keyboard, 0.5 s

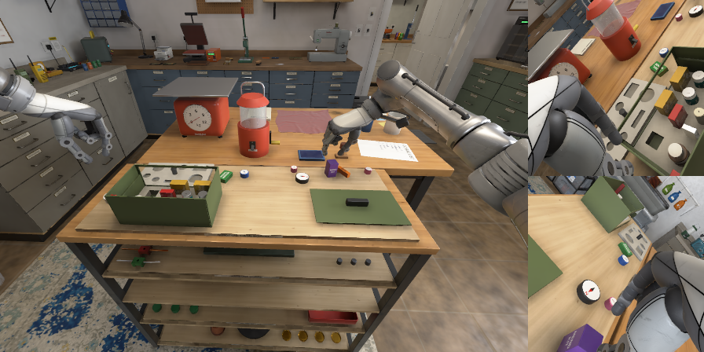R 223 358 618, -15 98 16, -98 -13 -15, 21, tips 14 24 134, 17 77 135, 6 47 81, -11 43 71. L -382 257 435, 0 100 0, -51 0 -86, 10, tips 15 -32 134, 16 -70 136, 7 -47 80, -11 -44 71. Base. Head 3 36. Camera 1302, 0 59 81, 100 0 0

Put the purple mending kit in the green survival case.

R> d6 f10 w2 L> x1
